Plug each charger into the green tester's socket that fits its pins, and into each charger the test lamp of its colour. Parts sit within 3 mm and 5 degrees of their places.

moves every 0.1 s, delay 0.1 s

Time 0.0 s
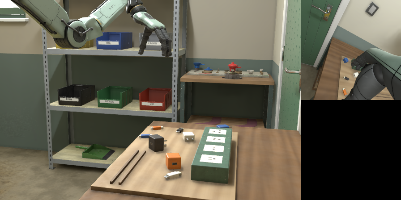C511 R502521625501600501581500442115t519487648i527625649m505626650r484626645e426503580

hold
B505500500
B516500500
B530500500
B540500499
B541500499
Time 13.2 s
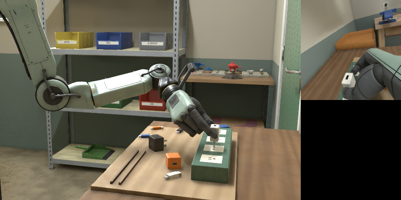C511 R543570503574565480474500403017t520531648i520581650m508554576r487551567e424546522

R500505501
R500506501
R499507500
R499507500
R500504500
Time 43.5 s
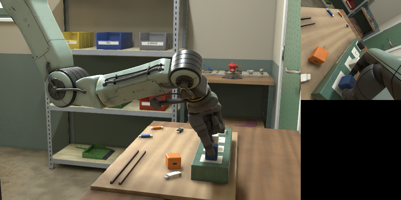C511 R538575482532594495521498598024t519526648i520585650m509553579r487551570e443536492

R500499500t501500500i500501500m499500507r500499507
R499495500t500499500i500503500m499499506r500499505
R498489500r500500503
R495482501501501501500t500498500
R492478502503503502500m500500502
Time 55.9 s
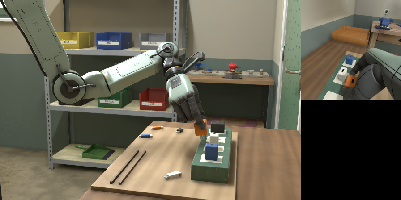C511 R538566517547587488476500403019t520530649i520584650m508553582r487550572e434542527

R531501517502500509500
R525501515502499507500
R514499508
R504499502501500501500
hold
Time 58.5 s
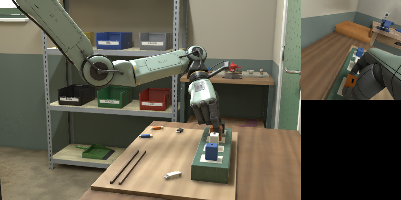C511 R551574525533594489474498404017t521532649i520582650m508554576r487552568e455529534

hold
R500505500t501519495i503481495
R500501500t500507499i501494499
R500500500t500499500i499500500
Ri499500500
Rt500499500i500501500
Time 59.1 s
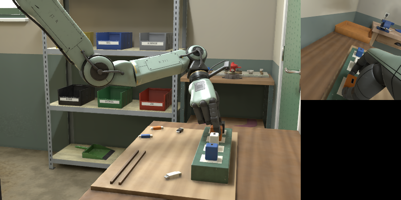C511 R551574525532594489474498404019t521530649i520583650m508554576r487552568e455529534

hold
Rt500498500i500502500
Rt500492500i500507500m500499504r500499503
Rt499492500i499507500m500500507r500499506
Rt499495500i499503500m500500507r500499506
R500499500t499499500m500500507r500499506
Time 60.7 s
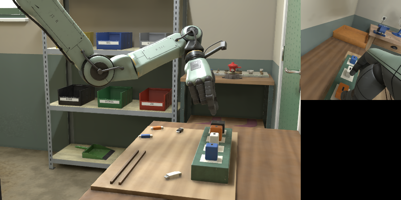C511 R547557526532594489474497404031t520522649i519590650m508552589r487548579e455529535

hold
Rt500497501i500505501
Rt500486502i500515502
Rt500474501i500527500
Rt500472498i500526498
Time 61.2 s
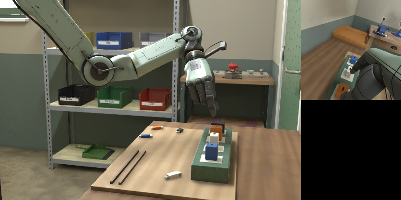C511 R547557526532594488474497404046t519512651i519602652m508553589r487548579e455529535

Rt500480496i500517496
hold
Rt500496499
hold
hold
hold
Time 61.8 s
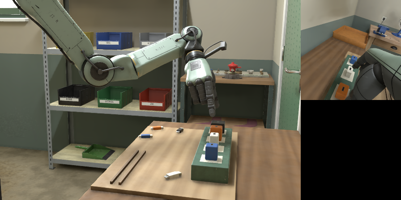C511 R547557526532594488474497404081t519487647i519620650m508553589r487548579e455529535

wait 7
R499502504499497502500t500508501i500498500
R497504510498493505500t500511501i500494500
R495507518497488509500t500512501i500493500
R493509526496483513500t500511500i500493499
R491512532494479516500t500511500i500493499
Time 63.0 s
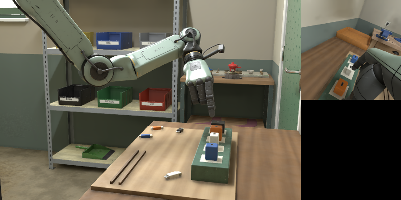C511 R545559530525596489485493401066t520498649i519613651m508553589r487548579e454529537

R490514537493477517500t500510499i500492499
R489515539493476518500t500510494i500491495
R489514539493476519500t501511487i501490490
R489514539493476519500t502510483i502490485
R489515539492475518500i502491486
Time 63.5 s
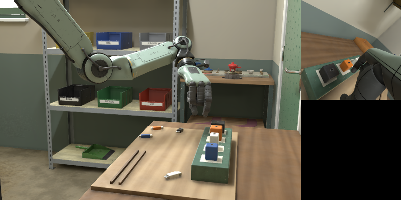C511 R539567550498598481532482407040t520516642i520597644m508553589r487548580e452528546

R489516539491475518500t501506493i502491492
R489516540491476518500t500507497i501491497
R488516540491477519500t501509498i501494499
R488517538491478518500t500501501i500499499
R489518532492480515500t500501499i501495498m500500498r500500498
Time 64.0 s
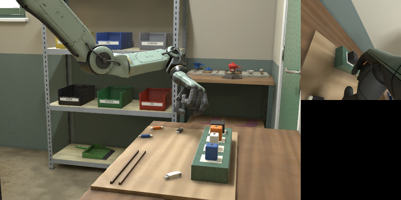C511 R531575571477588457576488436020t522528629i523583631m508553589r487548580e452522558

R490519524494484512500t500499500i500498500m500500501r500500501
R492518514497490508500t500504500m500500501r500500501
R495516506499494504500t501505499i501497499m500500499r500500499
R498510502500497502500t500501500i500500501m499500500r500501500
Rt500500499i500499500m500500501
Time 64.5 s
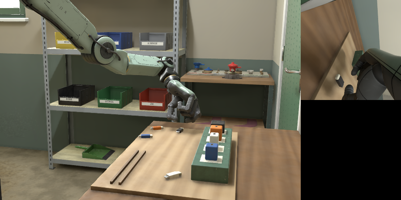C511 R526585582474577441591500459015t522532629i523580630m508553589r487548579e452516567

R500499500t500500501i500502501r500500501
Ri500501500
hold
hold
R499503499
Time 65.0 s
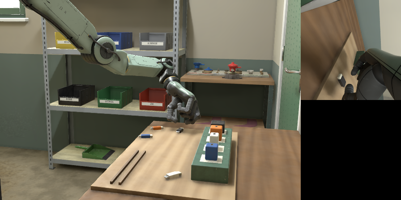C511 R526586582474577442591500460015t522532629i523580630m508553590r487549580e452516567

R499508497
R498512495499500500500
R497514494
R498513496
R499510497
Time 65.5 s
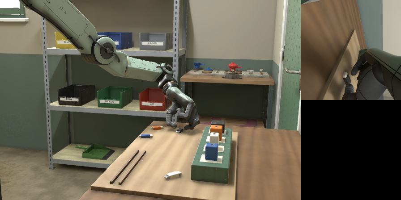C511 R525592580474576441591500459015t522532629i523580630m508553590r487549580e453516567

hold
R499501499
Rt500499499
hold
Rt500502500i500499500
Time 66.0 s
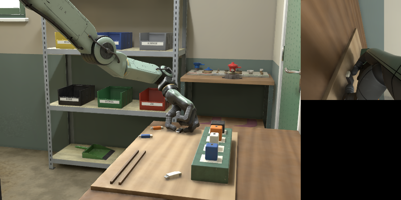C511 R525593579474576441591500459015t522532628i523580630m508553590r487549580e452516567

Rt500504500i500496500
hold
Rt500503500i500496500
Rt500502500i501496500
Rt500502500i501496500
R500501500t500502500i501496500
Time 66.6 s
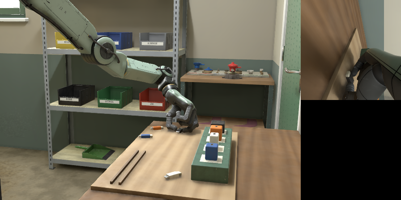C511 R525593579474576441591500459008t522537629i524576630m508553590r487549580e452516567

Rt500503500i500496500
R500501500i500496500
Rt500498500i499500500
Rt500502498i500497498m500500498r500500498
Rt501506497i501494497m500499496r500500496
R500500500t501509496i501492496
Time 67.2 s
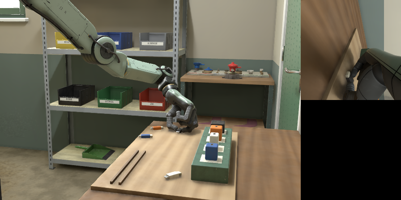C511 R525593579474576441591500459004t522539628i524572629m508553589r487549579e453516567

R500495500500501499500m500500496r500500496
R501488499501502498500t501507498i501493498m500500496r500500497
R504482495502504495500t501504499i501495499m500500496r500500497
R506479490504507491500t500503499i500496499m500500496r500501497
R509479486507512485500t500504499i501496498m500500496r500501497
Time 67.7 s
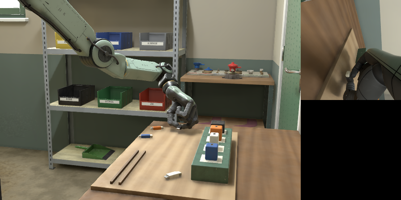C511 R526587578476579444589496455003t523540628i524571630m508552582r487549573e450521562

R512481483508515480500t500505498i501495497m500500496r500501497
R514484481509517478500t501506498i501494497r500501497
R514487480510519477500t501507497i501493497m500501498
R514488480510519476500t501508496i501492496r500501498
R514488479510518475500t501509496m500502498r499501499
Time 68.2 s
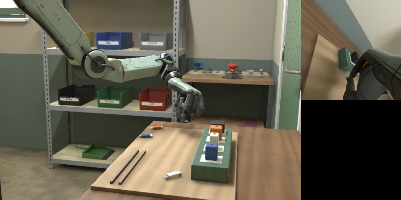C511 R534579569497594465564475428003t522540628i524571630m508553577r487550568e446528554

R513489480510518476500t501510496i502490495
R513489480510518476500
R514489480510518476500
R514490481510518476500
R514491482510518475500
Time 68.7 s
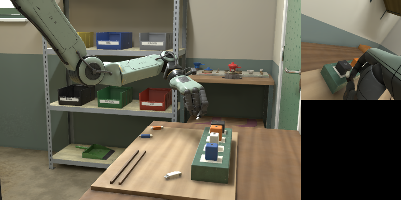C511 R542573560528594478526471408004t522540628i524571630m508554575r486551568e445531548

R513491482510517475500
R513490482510517476500
R513492483510517476500
R512496486508515479500
R510500488506511483500
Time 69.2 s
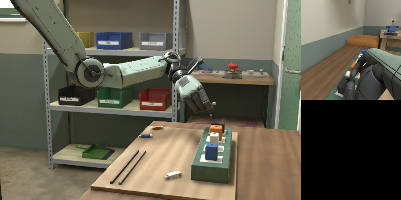C511 R551567550562576480483488402004t522540628i524571630m508554575r486551568e445532545

R507504492505507489500t501508497i501491496
R503507496503504494500t501507498i501492497
R501505498t501504499i501495498r500501499
hold
R499500500500500500500
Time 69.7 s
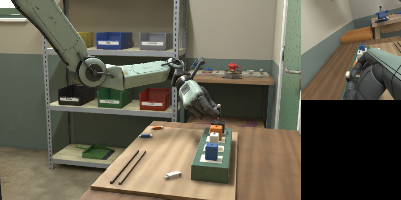C511 R555568546573564477470500405004t522539628i524571631m508554575r486552567e447532544

hold
hold
R500502500
R500503501500499501500
R500505501
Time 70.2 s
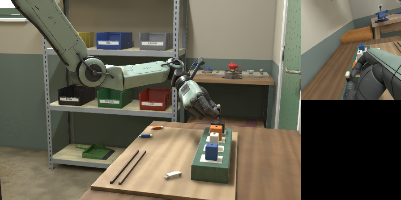C511 R555569546573565477470500405004t522539629i524571631m508554575r486552567e447532544

R499506500
R499506500
R500505500
hold
R500501500
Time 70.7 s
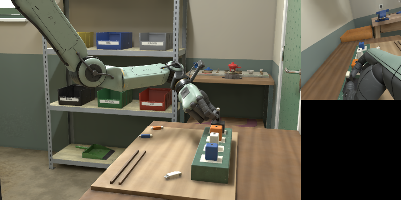C511 R555572546573565477470500404004t522539629i524571631m508554575r486552567e447532544

hold
hold
R500502500t501505498i501495497r500500501
R500504500t501506498i501494497
R500504500
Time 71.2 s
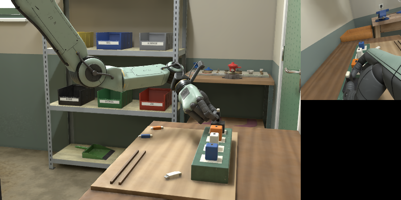C511 R555573546573565478470500404004t523539629i524571630m508554575r486552567e447532544

R499505500
R499505500t500507497i501493496
Rt500508497i501492496
Rt500510496i502491495
Rt500511496i502489495
Rt500509497i501491496
R499502500t500503499i500497499
R500501500t500499500i500501500
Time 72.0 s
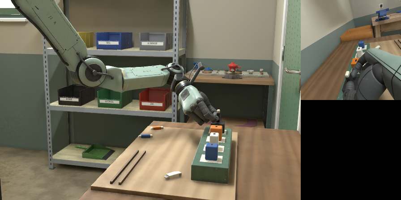C511 R555573546573565478470500404004t523539628i524571630m508554575r486552567e447532544

R500501500
Rt500499500i500501500
Rt500499500i500501500
Rt500496500i499503500
Rt500492500i499508500m500499504r500498503
Rt499494501m500498508r501497507
Rt499498500m500498509r501497508
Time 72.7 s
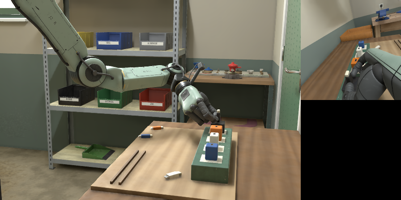C511 R555574546573565478470500404012t523534628i524576630m508554576r486552568e447532544

Rm500500508r500499507
R500499500m500500506r500499505
R497496501
R493492501r500500502
R488486498499499502500
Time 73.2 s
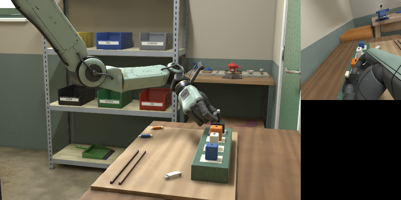C511 R554573546572565478470500404015t522532628i523580630m508552589r487548579e446532544

R484482493498498505500m500500501
R481481484497497510500
R480481474497495514500
R480485464496493519500
R480490456495492522500
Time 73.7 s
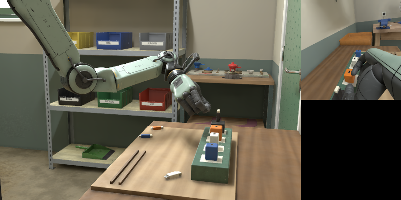C511 R544563538561577480478491403015t522532628i523580630m508552590r486549580e438539536

R480494453495491523500
R480497452496490523500
R480498453497489523500
R480499453497488523500
R480501453498487522500
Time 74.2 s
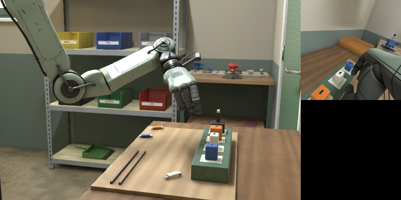C511 R532561514530594483502481402015t522532628i523580630m508552590r486549580e433542527

R481502454499487521500
R482508457499487521500
R483516460499486520500
R485526464499485519500
R486533469499486518500
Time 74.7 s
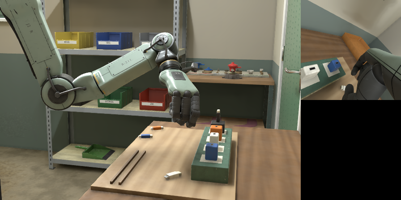C511 R520565490494599485534487407015t522532628i523580630m508552590r486549580e429544518

R488535474500488515500
R490534480500490511500
R493529487500493507500
R495522493500496504500
R498512497
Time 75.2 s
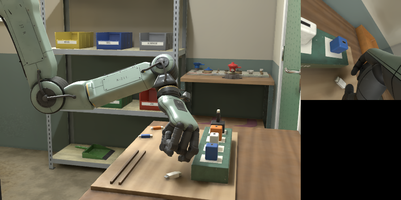C511 R513583476473594482555500416015t522532628i523580630m508552590r486549580e424546513

hold
R500500500
hold
R499500500500499500500
R499503499
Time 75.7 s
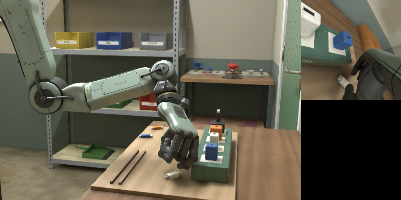C511 R512586475472594481557500418015t522532628i523580630m508552590r486549580e423546513

R499507499
R499513499
R498516498
R498514498500500499500
R499509499
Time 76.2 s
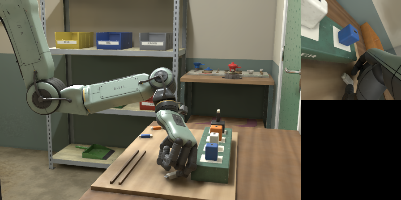C511 R511593475472594481557500418015t522532628i523580630m508552590r486549580e421546513

R499504500
hold
hold
Rt500503500i500497500
Rt500505500i500495500
hold
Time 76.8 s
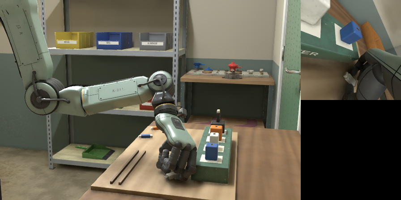C511 R511594474473594481557500418013t522533629i523579630m508552590r486549580e421547513

Ri500495500
Ri500495500
Rt500501500i501495500
Rt500502500i500496500
Rt500503500i500496500
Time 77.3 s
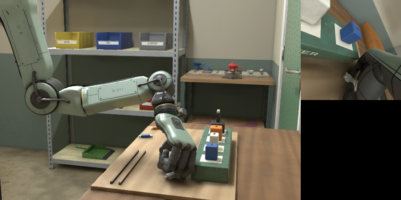C511 R511594475473594481557500418005t522537629i524571630m508552590r486549580e421547513

R500501500t500502499i500498499m500500499r500500499
Rt501506497i501495497m500500496r500500496
Rt501509495i502492495
Rt501507497i501493497m500500496r500500496
R500497500t501504499i501494498m500500496r500500497
R500491500t500503499i500495499m500500496r500500497
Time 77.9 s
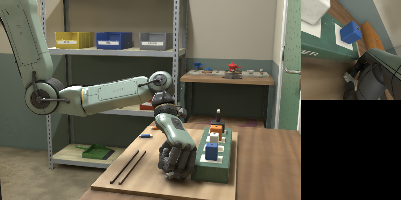C511 R511594475472594481557500418003t522539628i524571630m508552585r486549575e421547513

R503484502499503496500m500500496r500501497
R506479506498507492500i501496498m500500496r500501497
R509477510497510487500m500500496r500501497
R513478513496514481500
R515481515497516476500t501505498i501495497m500501498r500501497
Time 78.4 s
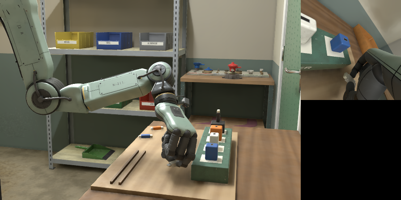C511 R514585477482596480548491413004t522538628i524570630m508552579r486550570e421547514

R516484517497516473500t501506498i501494497m500501498
R516485518498515472500t501507498i501493497m500501498r500502498
R517486518499514471500t501508497i501492496m500501499
R518486518500513470500t501509496i501491495
R517487518501511469500t501510496i502491495
